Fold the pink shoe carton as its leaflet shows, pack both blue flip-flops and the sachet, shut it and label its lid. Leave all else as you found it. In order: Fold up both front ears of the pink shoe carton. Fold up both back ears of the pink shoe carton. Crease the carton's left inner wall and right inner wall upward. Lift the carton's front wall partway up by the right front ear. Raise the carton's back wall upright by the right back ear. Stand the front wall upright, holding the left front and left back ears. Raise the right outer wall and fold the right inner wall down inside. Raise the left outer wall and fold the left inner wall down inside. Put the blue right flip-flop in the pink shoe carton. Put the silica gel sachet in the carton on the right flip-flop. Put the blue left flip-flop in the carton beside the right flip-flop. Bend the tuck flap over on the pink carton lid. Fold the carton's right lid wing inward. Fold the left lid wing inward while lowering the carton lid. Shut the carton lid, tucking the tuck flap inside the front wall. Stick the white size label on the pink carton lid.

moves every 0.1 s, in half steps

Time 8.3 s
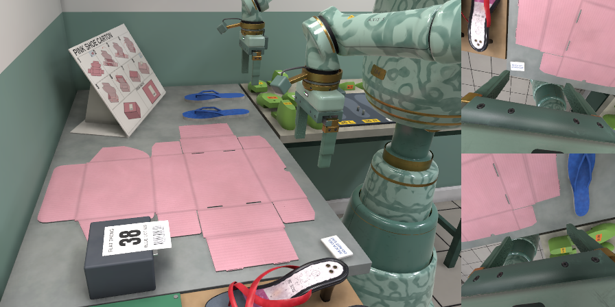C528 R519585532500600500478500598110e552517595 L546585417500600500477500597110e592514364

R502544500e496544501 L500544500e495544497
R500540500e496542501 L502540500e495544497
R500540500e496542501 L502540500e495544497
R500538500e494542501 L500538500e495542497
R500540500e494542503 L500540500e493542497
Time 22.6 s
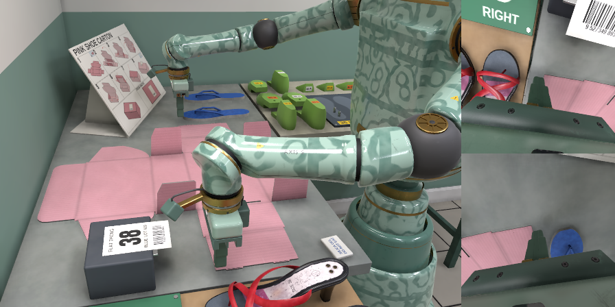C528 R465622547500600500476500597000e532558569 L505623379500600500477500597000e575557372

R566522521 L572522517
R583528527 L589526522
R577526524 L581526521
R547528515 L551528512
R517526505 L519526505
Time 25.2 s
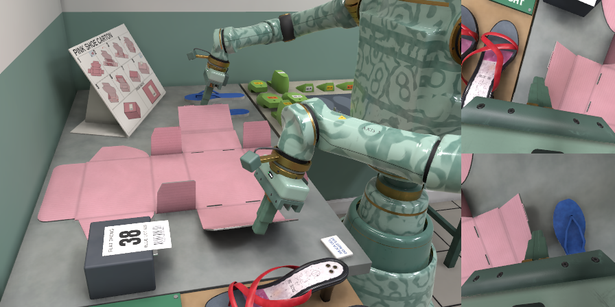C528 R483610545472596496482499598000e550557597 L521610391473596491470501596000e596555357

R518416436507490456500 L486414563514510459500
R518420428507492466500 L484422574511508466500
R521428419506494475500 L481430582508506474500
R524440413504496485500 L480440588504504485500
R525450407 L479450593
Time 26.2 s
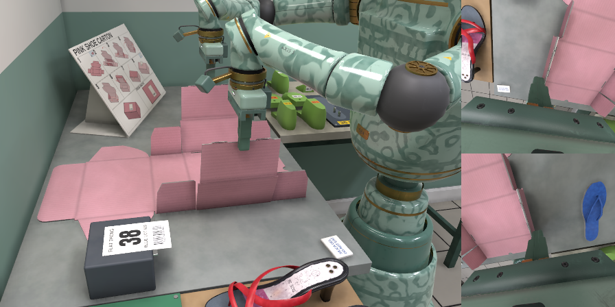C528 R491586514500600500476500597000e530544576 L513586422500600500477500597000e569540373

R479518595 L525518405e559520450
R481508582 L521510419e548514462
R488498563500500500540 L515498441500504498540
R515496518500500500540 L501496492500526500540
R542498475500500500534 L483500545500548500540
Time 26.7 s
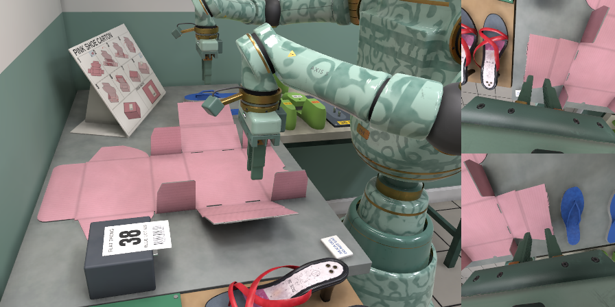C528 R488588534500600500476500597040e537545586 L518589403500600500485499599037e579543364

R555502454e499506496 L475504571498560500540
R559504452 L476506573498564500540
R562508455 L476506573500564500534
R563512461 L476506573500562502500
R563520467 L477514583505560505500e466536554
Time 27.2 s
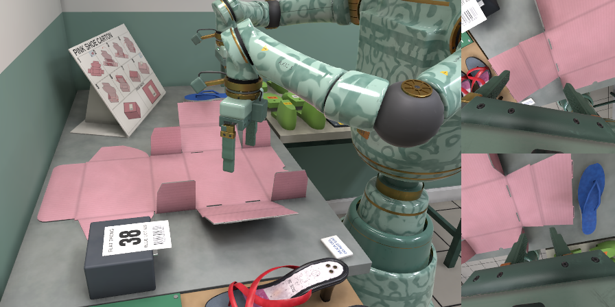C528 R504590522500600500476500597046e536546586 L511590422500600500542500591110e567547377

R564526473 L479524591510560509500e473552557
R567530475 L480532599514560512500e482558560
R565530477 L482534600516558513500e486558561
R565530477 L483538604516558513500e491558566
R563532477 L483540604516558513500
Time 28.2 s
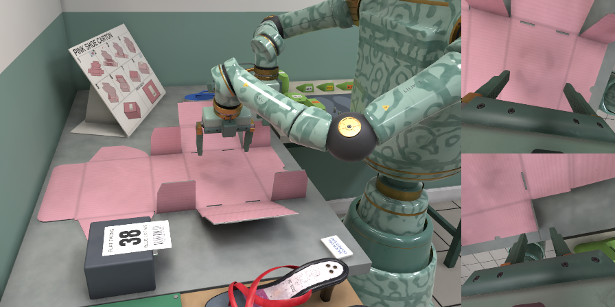C528 R530609512500600500476500597046e539558583 L502614469494596528597500523110e562573412

R500548500e516536497 L490584540509498505500
R502530500500500500500 L494564525507498503500
L497540507
L500518498
hold
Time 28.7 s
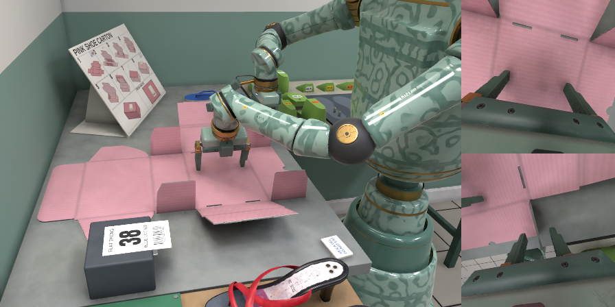C528 R530618512500600500476500597046e541563583 L500629477492594534597500523110e564578418

hold
hold
R500500498500500500474 L502520498
R499502496500500500460 L502524498
R499502496500500500460
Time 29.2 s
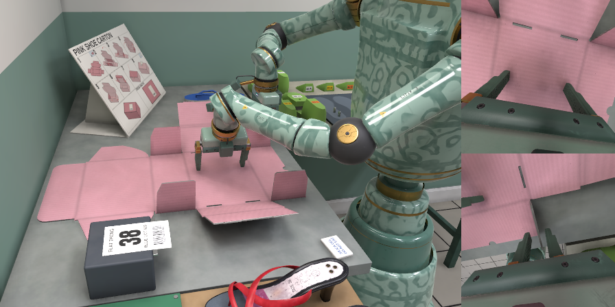C528 R530618512500600500476500597029e541563583 L500629477492594534597500523110e564578418

R498502498500500500487 L502526498498498500500
hold
R494500503
R486492498
R475484494
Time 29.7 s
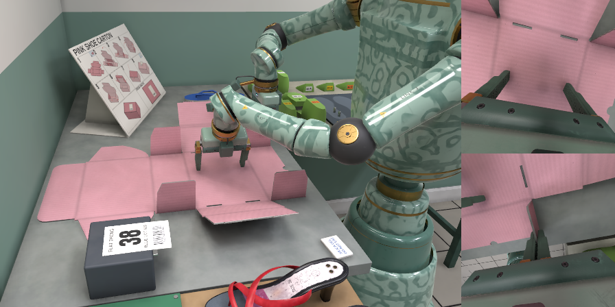C528 R530618511502600500476501597002e541563582 L500629477492594534597500523110e564578418

R454476489
R436470482
R423474478 L504526497
R417484477 L506526499
R415498478
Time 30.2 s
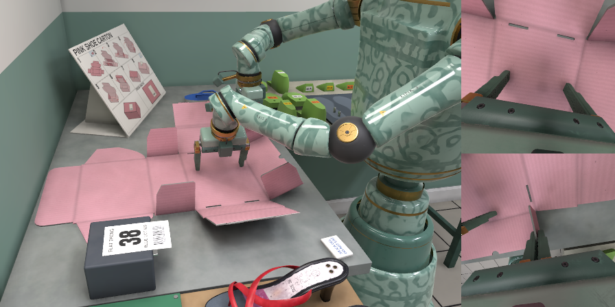C528 R518613508505600502473500596003e535559576 L500629477492594534597500524109e564578418

R415512478
R419528479
R428542482
R441548485e505534469
R455550487
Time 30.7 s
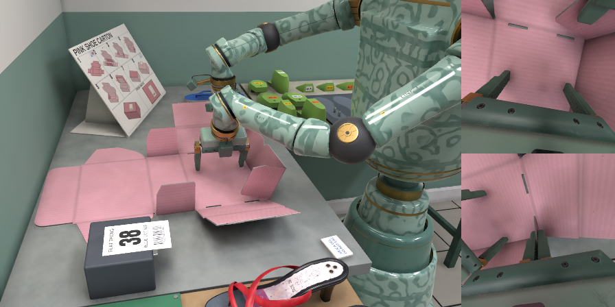C528 R501616504504600501475500597003e532561566 L499629476491594534597500524109e564578418

R470546491
R483538495499502508537
hold
hold
hold
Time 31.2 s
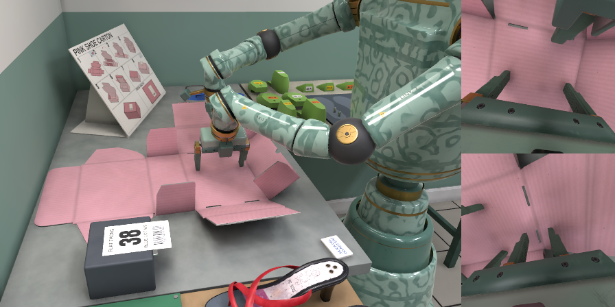C528 R497622503502600501476500597040e533565564 L499629477491594534597500524109e564578418

R492496499499500504506
R465486500499500504500
R437476498497500507500
R417480487496500511500
R405492479498500512500
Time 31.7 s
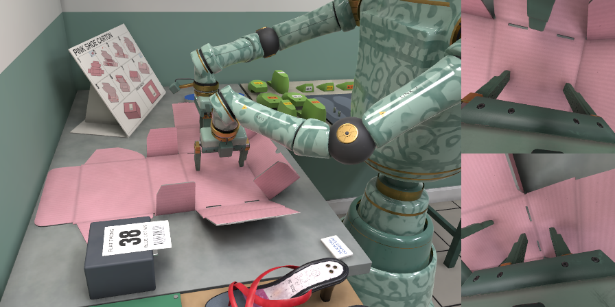C528 R485619502496600499476500597046e531563560 L499629477492594534597500524109e564578418

R400496474498500512500
R402498474496500513500
R400496472496500515500
R407496475496500515474
R444498481
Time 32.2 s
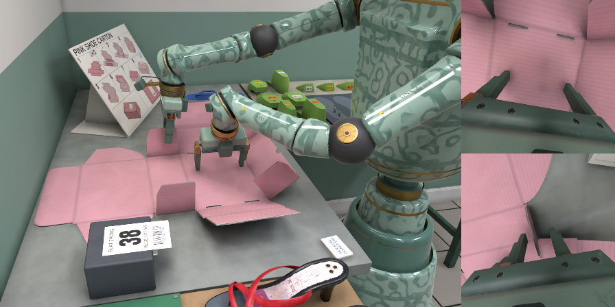C528 R459618495486599496476500597034e527557537 L499629477492594534597500524109e564578418

R480500487
hold
R498500498500500502500
hold
R498502500500500500480
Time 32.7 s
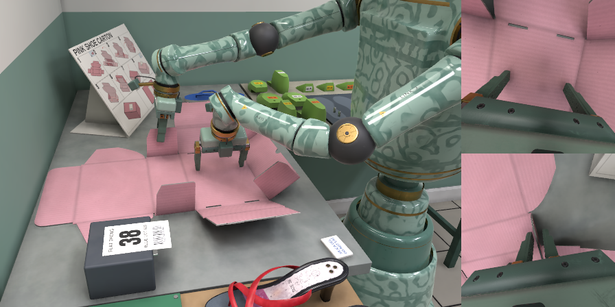C528 R457617493484599496476500597020e527555533 L499629477492594534597500524109e564578418

hold
hold
hold
R499500504
R509492505
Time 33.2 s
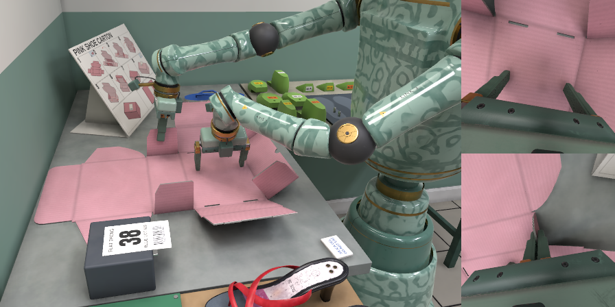C528 R457618493484599495475501597002e527555533 L500629477492594534597500524109e564578418

R521484507
R538476510
R555470511
R567474511
R573482512
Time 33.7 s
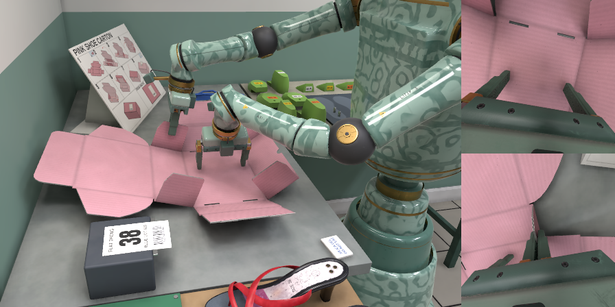C528 R465614496479598496477499597003e529561550 L501629477492594534598500521109e565578418

R577492510
R579504509
R576518508
R574530508
R564538508
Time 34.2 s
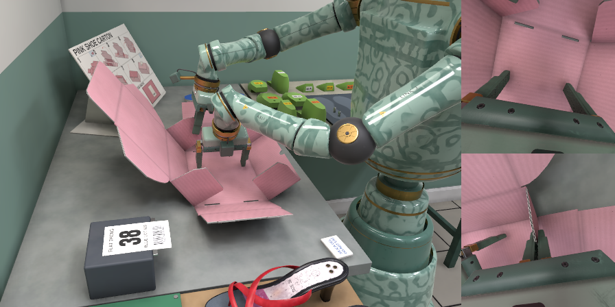C528 R482615500478597495479500598003e533565563 L501629477492594534598500521110e565578418

R551542504
R541540501
R533538501
R524530496
R516524497
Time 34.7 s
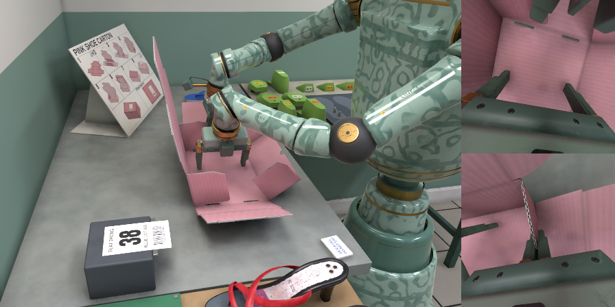C528 R489620502478597495478500598003e536568567 L501629477492594534598500521110e565578418

hold
hold
R512522496 L509480466485494496500
L522436438473494494500
L537404429471496495500
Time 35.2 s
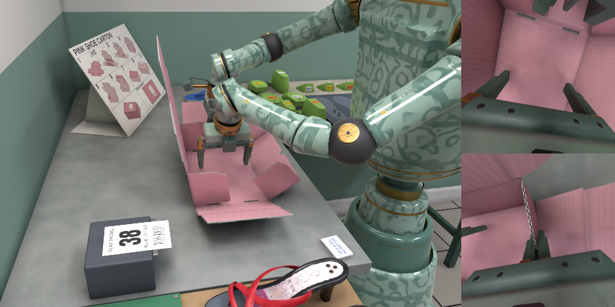C528 R490621502479598495477500597002e536568567 L503623471494597525597500523110e564576414

L550406425470498493500
L560416421474500492500
L567426418479500493500
L579438416481498493500
L584456419485498492500
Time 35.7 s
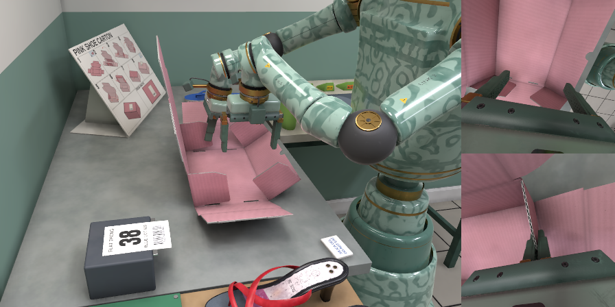C528 R490621502479598495478500597002e536568567 L520601451497600504597502523110e563563393

R510522498502496489500 L582494432
L572532447495500497500
L543560468e546544474
L512566488499498496490e533552501
L485536492e510526511
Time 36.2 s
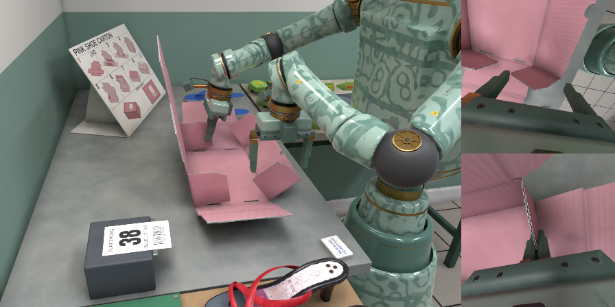C528 R490621502478598495478500597002e536568567 L534609440500600500597500524105e574568381

L466496489500500500483e489496508
L455476487e481482509
L451478486498500500495e480482511
L445486485e479488518
L441496485
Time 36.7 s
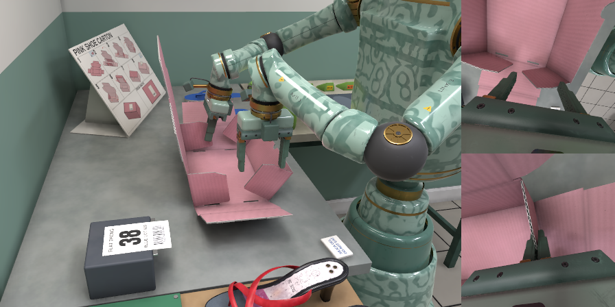C528 R490621502478598495478500597002e536568567 L524606437500600500597500524084e569565384

L443502485
L451508488
L460510490
L468510493
L481510495
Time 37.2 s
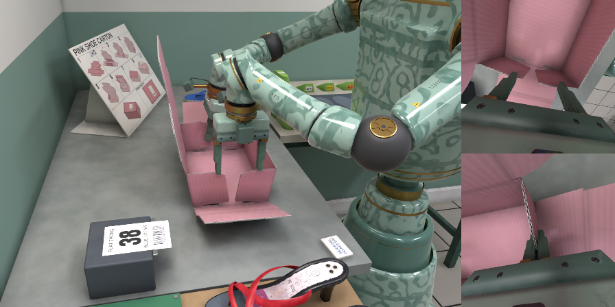C528 R490621502479598495478500597002e536568567 L512607435500600500597500524083e566565389

L491514495
L495514497
hold
hold
R508520497501496504500 L498516498
R508520497498496514500 L498520498500500502482
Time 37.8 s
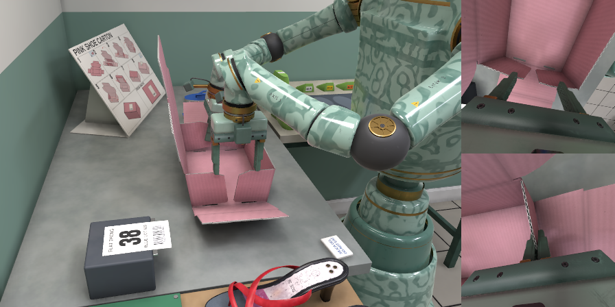C528 R490621502476597495478500597002e537569568 L511607434500600500597500524083e565565390

R506516497500496510500 L498524498
R504508497502496500524 L506522501
hold
hold
hold
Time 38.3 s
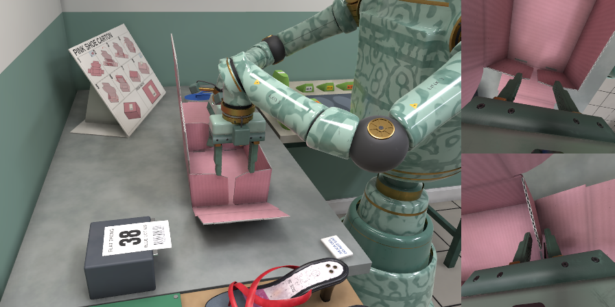C528 R491623501471596494476499597026e538571569 L510608434499600500597501524064e566565390

R502492500501500496500
R502452498503504481500e473464486
R500410498507508466500
R499390506506508463500
R500394522500506464500
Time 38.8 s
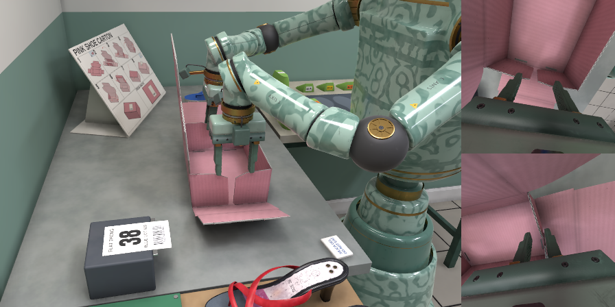C528 R491608502490599498480500598026e531559566 L510608434499600500597501524064e566565390

R499420557490504473500
R499448589479502485500
R502466607474500492500 L508520501
R500472609473500494500
R493486607475500494500
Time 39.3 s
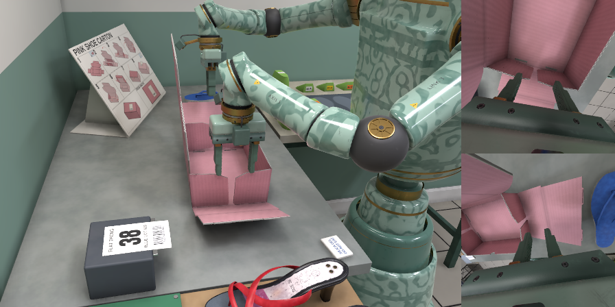C528 R491593524504598479482521596026e539552586 L510608434499600500597501524064e566565390

R487502606475500494474
R483516606477500494500
R484530600479500495500
R488564573
R491596542502500502500e515540495
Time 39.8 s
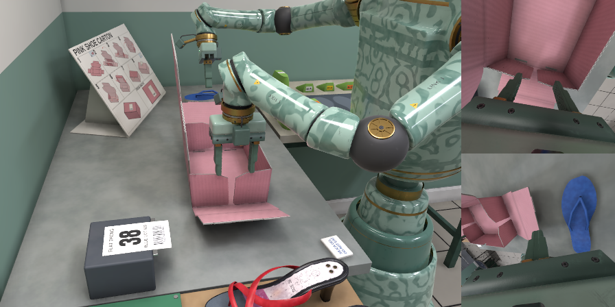C528 R488600551508592461483540590000e550553599 L510608434499600500597501524064e566565390

R495612521512500502500e507548483
R499610508515500504500
R504570487
R505518467
R505470459492500499500
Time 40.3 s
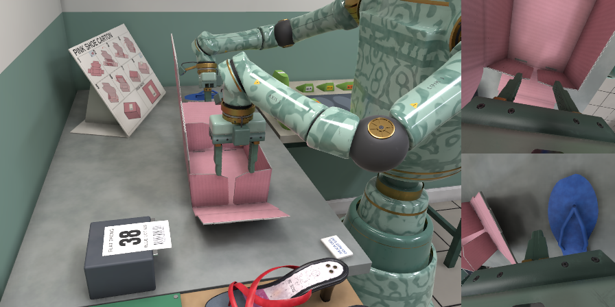C528 R487621551506594467483533593000e551562595 L510608434499600500597501524064e566565390

R507436458483500497500
R510416452485500496500
R512410437491500497510
R514414423 L507520503
R514424415500500500531 L507520505
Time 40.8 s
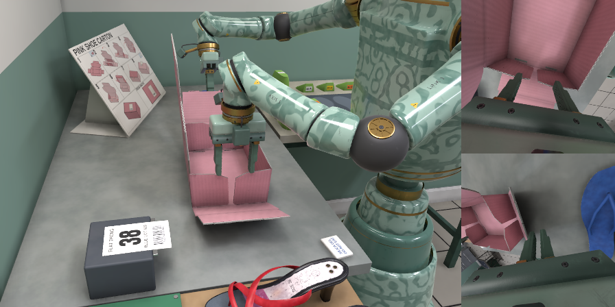C528 R490600536508591459483542589010e548556595 L510608434499600500597501524064e566565390

R515444418 L507522507
R514462427500500498522
R513480431 L507526507
R510492436498500500512 L507528505
R511508441494500499500
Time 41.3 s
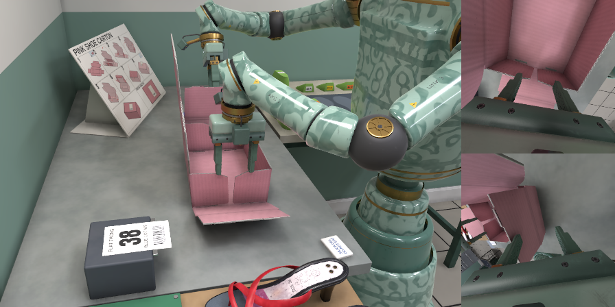C528 R494591516508591459484542589068e541555587 L509608435499600500597501523063e565565391

R509518446488500498506
R508532450481500497500
R507542454479500495500 L509528503
R507544456477500496500
R507542456479500495500
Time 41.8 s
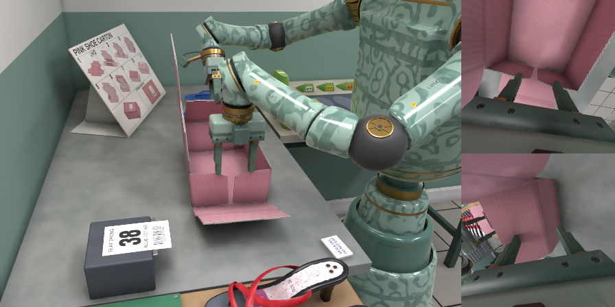C528 R496598504510584446485555582074e542564583 L509608435499600500597501523063e565565391

R507544466483500497500e515544481
R503546479
R502542488512500502500
R502538489534500507500
R501536492542500509500
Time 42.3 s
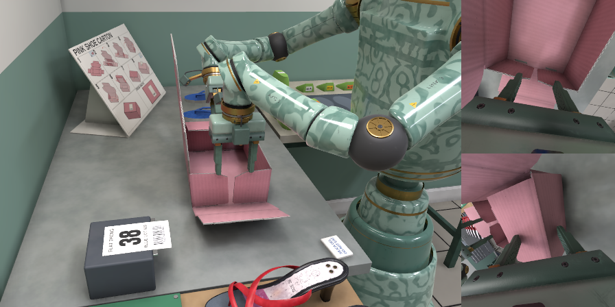C528 R497609497511582443485558580074e542570577 L509608435499600500597501523063e565565390

R499534496542500507494
R498534502542500507500
R497534507539500506486
R497534509537500506500
R497536509537498506491
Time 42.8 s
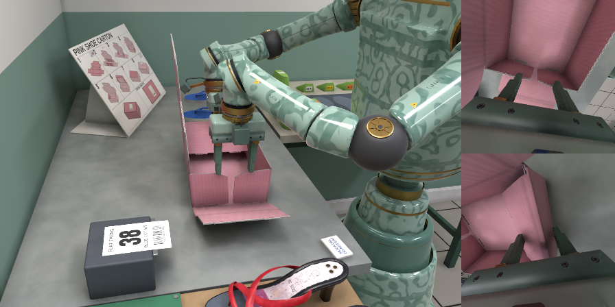C528 R497618498504598480483520596058e536567568 L509608435499600500597501523063e565565391

R497534509534498507500
R497534509527500506493
R497526507517500503500
R499514504506500501494
R499504508
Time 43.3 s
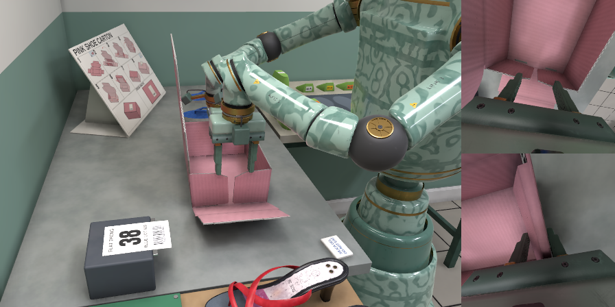C528 R497625499500600500482500598036e533567561 L509608435499600500597501523063e565565391

R498500512500500500487
R496498515
R495498517502500500490
R494498515504500499490
R496498511504500501490
